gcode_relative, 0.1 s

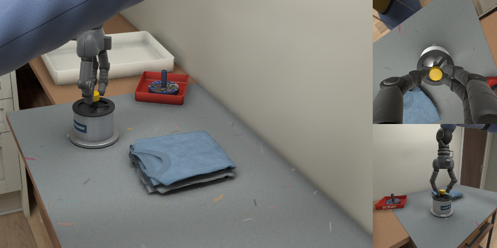R 653 -132 134, 0 0 -100, 84 55 0, 33, tips 0 -29 177, 15 27 178, -15 28 178. Camera -199 -1181 776, 67 57 -48, 67 -74 5

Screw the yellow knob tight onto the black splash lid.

G91 G1 X1.2 Y-0.8 Z0.0 A0.5 B-0.4 C10.5 S35.5
